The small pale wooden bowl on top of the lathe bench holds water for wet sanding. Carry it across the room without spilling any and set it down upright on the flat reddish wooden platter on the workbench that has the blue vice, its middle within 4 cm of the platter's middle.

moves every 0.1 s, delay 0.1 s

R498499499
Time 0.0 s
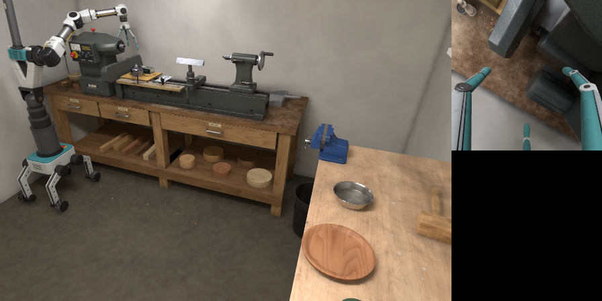C531 R292649911500600500404500527175t500404700i583548700m417548700e219589854

R498494499
R498486499
R499474499
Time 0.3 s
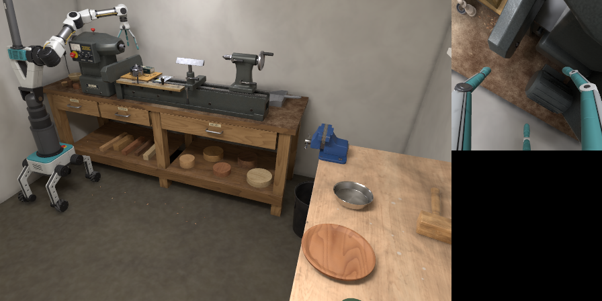C531 R292649911500600500404500527175t500404700i583548700m417548700e219589854

R498463498
R498456498
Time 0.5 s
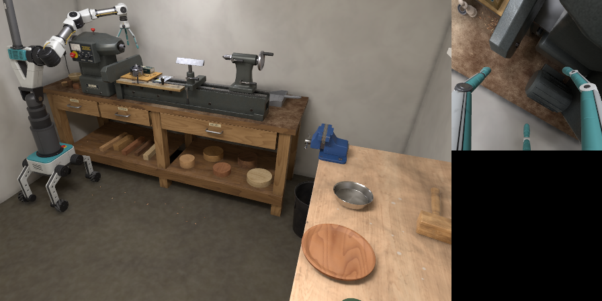C531 R292646911500600500404500528175t500404700i583548700m417548700e220588853

R497453498
R495460499
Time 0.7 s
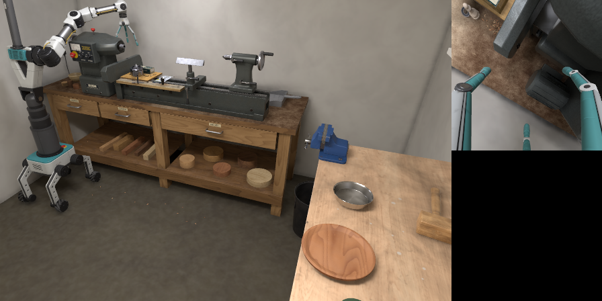C531 R292640911500600500404500527175t500404700i583548700m417548700e223586852

R491470500
R490481500
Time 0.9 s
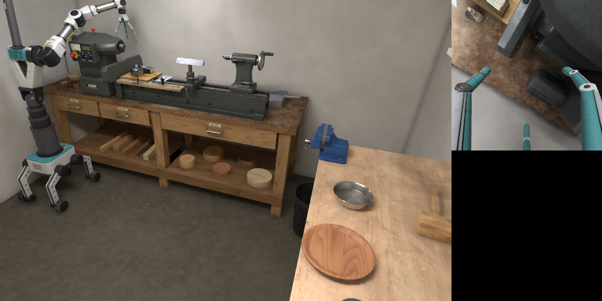C531 R292633911500600500404500528175t500404700i583548700m417548700e226585850

hold
hold
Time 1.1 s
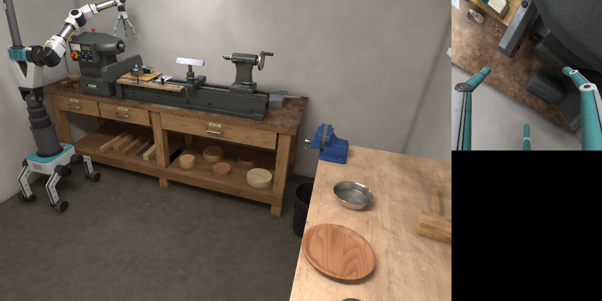C531 R291629912500600500404500528175t500404700i583548700m417548700e227584849

hold
hold
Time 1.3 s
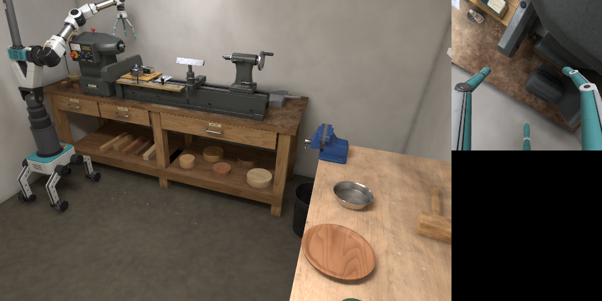C531 R290629912500600500404500528175t500404700i583548700m417548700e227584849

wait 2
R497498498
R496498497
hold
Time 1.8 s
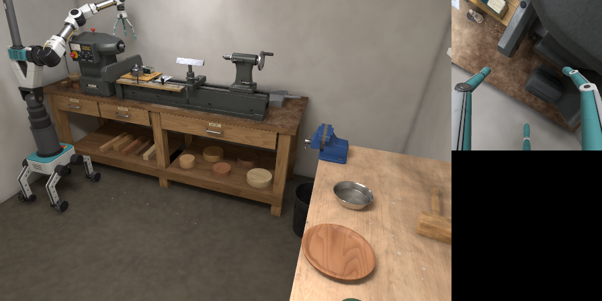C531 R290629912500600500404500528175t500404700i583548700m417548700e227584849

hold
hold
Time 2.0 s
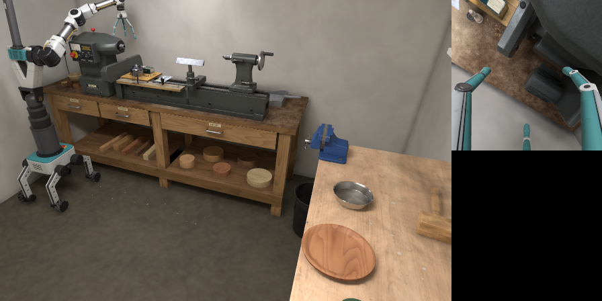C531 R290628911500600500404500528175t500404700i583548700m417548700e226583849

R498498499
hold
hold
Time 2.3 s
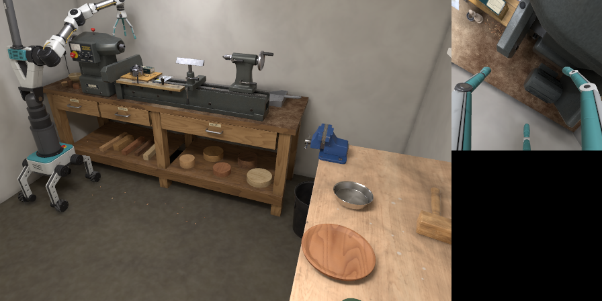C531 R290628911500600500404500528175t500404700i583548700m417548700e226583849

B500500501
B497499508
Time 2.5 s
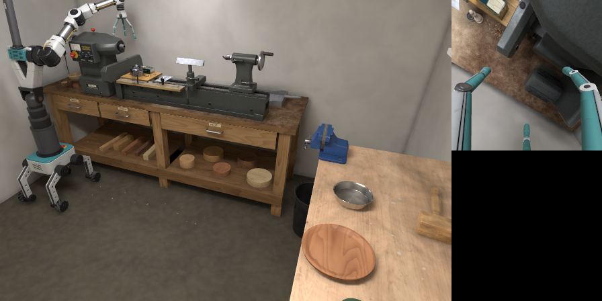C531 R289628911500600500404500527175t500404700i583548700m417548700e226583849

B493496519
B488494532
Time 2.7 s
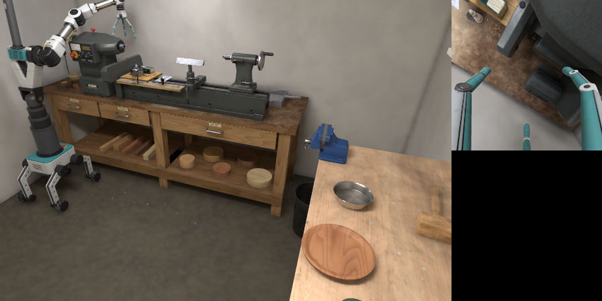C531 R289628912500600500404500527175t500404700i583548700m417548700e226583849

B483492543
B479490554
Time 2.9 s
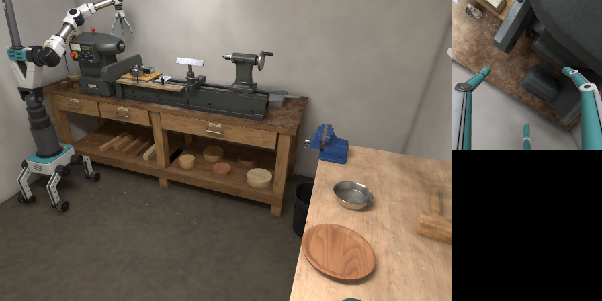C531 R285628914500600500403500524175t500404700i583548700m417548700e223583850

B476487563
B474485571
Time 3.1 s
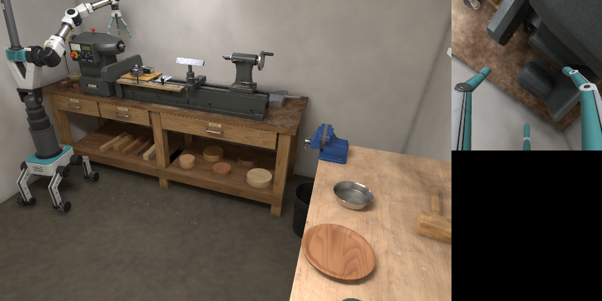C531 R273628920500600500401500516175t500404700i583548700m417548700e218583850

B472484577
B471484581
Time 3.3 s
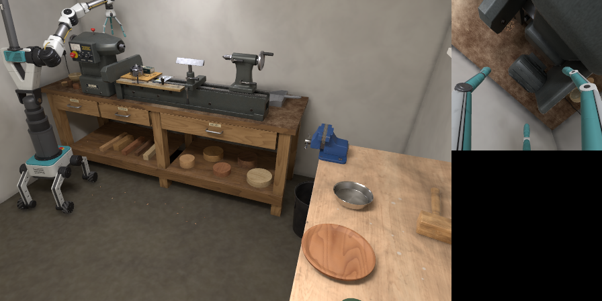C531 R259628926500600500400500506175t500404700i583548700m417548700e211583851

B470484582
B470484582
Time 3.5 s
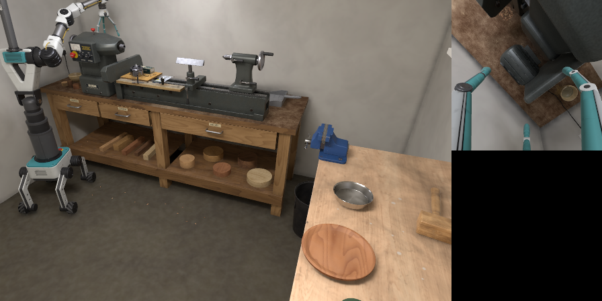C531 R242628931500600500400500494175t500404700i583548700m417548700e203583851

B470484580
B472484576
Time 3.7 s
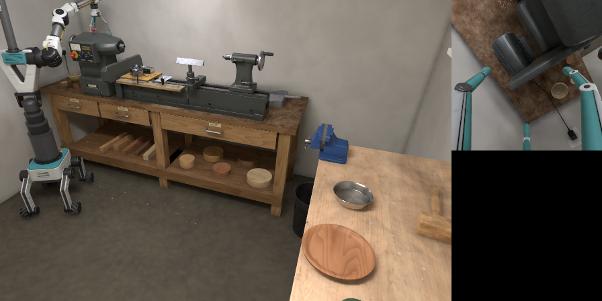C531 R229628933500600499401500485175t500404700i583548700m417548700e195583850

B474486570
B477488562
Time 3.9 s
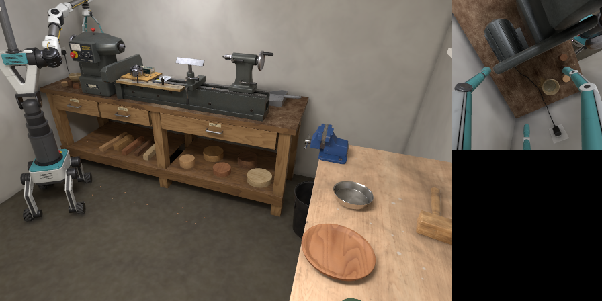C531 R211628934500600499403500474175t500404700i583548700m417548700e187583847

B481490552
B485492542
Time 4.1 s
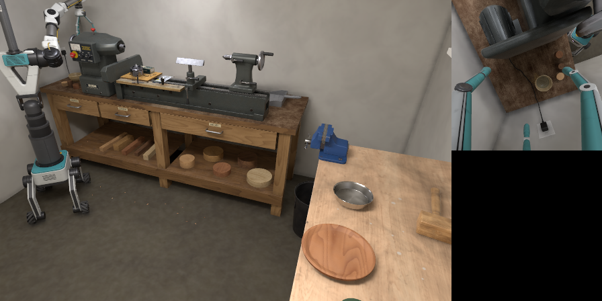C531 R193628933500600499407500463175t500404700i583548700m417548700e181583845

B489494530
B493497518
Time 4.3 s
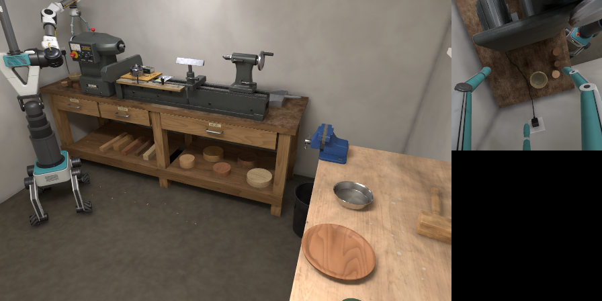C531 R184628932500600500410500457175t500404700i583548700m417548700e177583843

hold
hold
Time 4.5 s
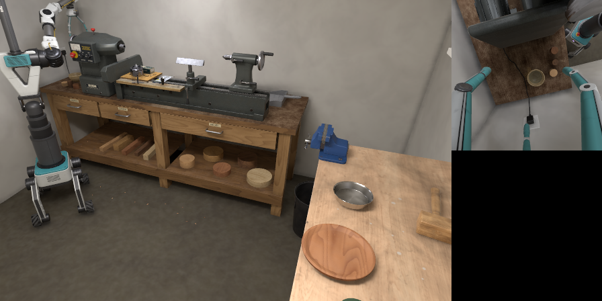C531 R179628931500600500411500454175t500404700i583548700m417548700e175583842

hold
R499500498 B500500500
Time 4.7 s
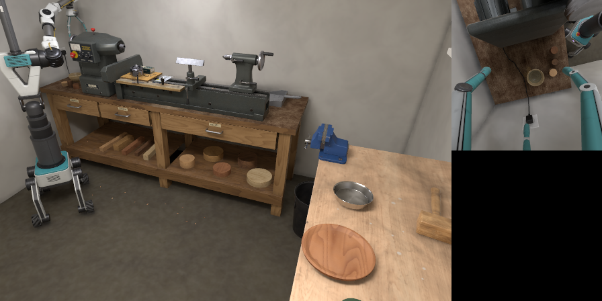C531 R179628931500600500411500454175t500404700i583548700m417548700e175583842

R498506500501497500500
R494520505502492501500e498506503
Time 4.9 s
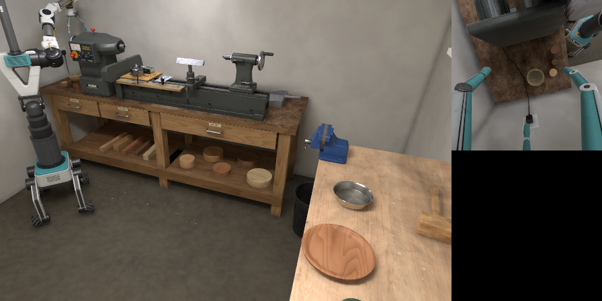C531 R179628931500600500411500454175t500404700i583548700m417548700e175583842

R487541510503485502500e491509502
R480564512503478503500e486511500
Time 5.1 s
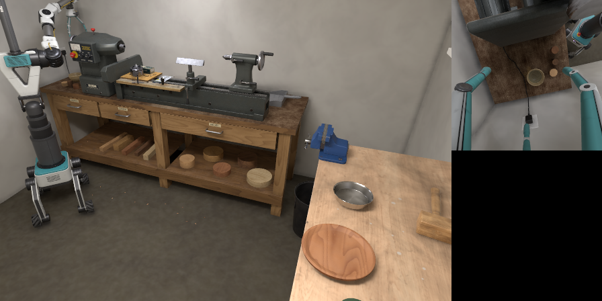C531 R178630932500600500412500452175t500404700i583548700m417548700e174584842

R473586509503472502500e478514498
R467604500502468501500e474515496
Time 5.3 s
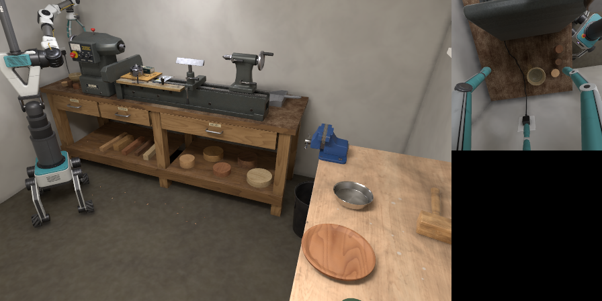C531 R175638934498600502418499443175t500404700i583548700m417548700e172585841

R462614488501465499500e471516494
R462613477500465497500e471516493
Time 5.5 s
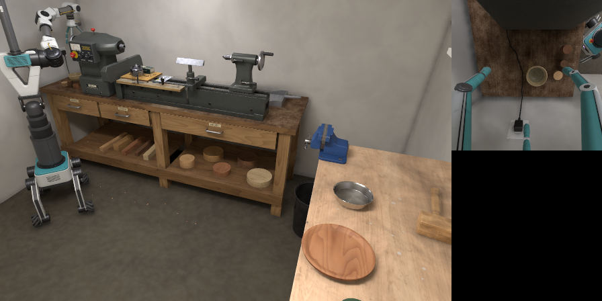C531 R171653935496600502428499431175t500404700i583548700m417548700e168586840

R466601470499468496500e475515494
R473580469499474497500e480512494
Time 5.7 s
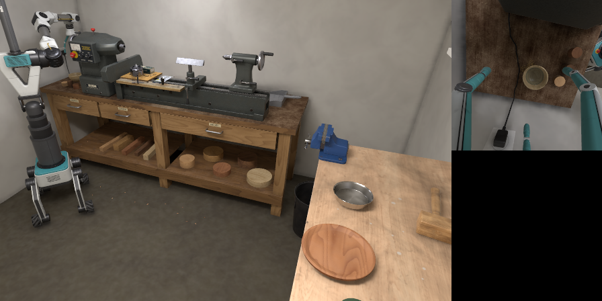C531 R165672933497600502442499418175t500404700i583548700m417548700e163588839

R482553475499483498500e488509497
R491528485
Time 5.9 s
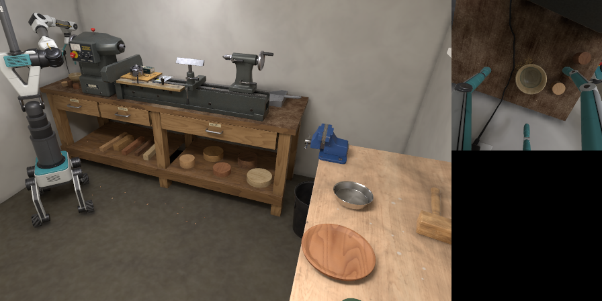C531 R160686928499600500456500410175t500404700i583548700m417548700e159590837

R496510493500496499500
R499502497
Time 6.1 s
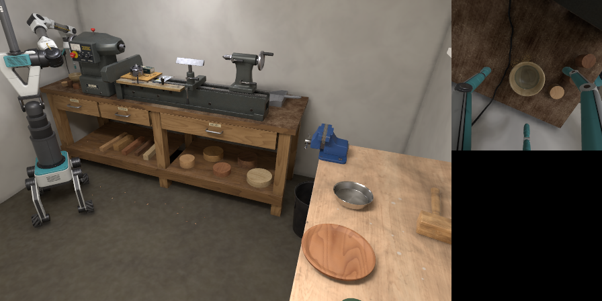C531 R158693925500600500462500407175t500404700i583548700m417548700e157591836

hold
hold
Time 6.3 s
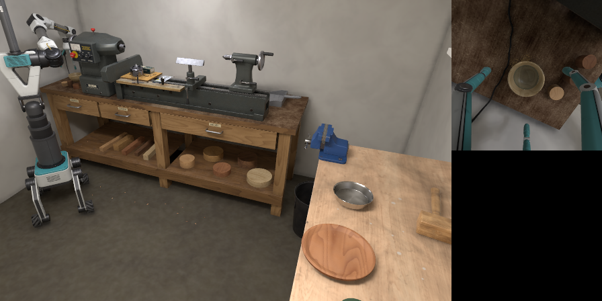C531 R158693925500600500464500407175t500404700i583548700m417548700e157591836

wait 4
R500498499
hold
hold
R501509500t500504500i497498500m503498500
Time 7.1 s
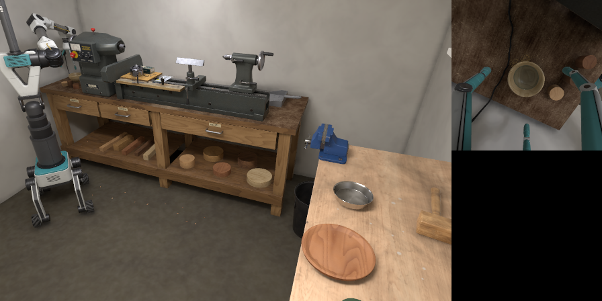C531 R158693925500600500464500407175t500404700i583548700m417548700e157591836

R503519501t500509500i492495500m508495500
R503529501t500512500i490494500m510494500
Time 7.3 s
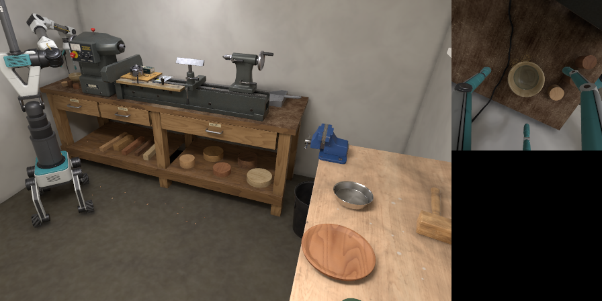C531 R158694925500600500464500407175t500405700i583548700m417548700e157591836

R503533500t500511500i490495500m510495500
R501534499t500501500i499500500m501500500
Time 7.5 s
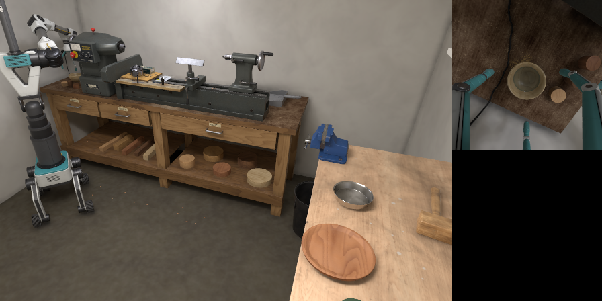C531 R159697925500600500464500407166t500411700i577544700m423544700e157593837

R500533498t500511502i486492503m514492503
R499530498t500502500i499499500m501499500
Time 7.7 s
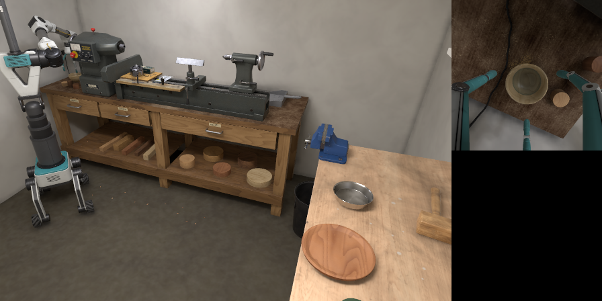C531 R159704925500600500464500407152t500418700i571541700m429541700e157596839

R500526498t500503499i498499499m502499499
R500520498t500500499i500500499m500500499
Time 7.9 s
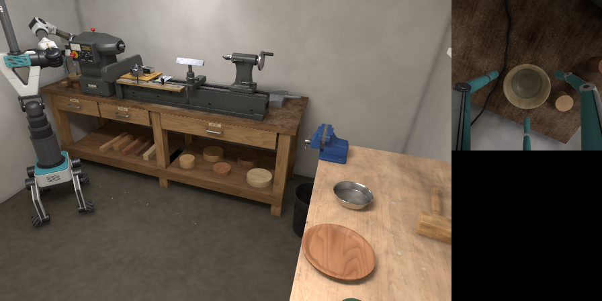C531 R159709925500600500464500407138t500423701i564537702m436537702e157598840

R500514498t500518502i478487502m522487502
R499508499t500501500i500500499m500500499
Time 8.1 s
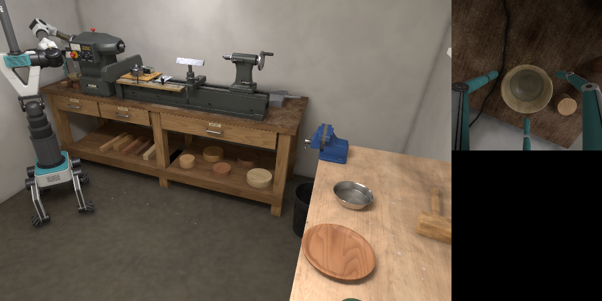C531 R159713925500600500464500407144t500421700i568539700m432539700e157600841

hold
Ri513507497
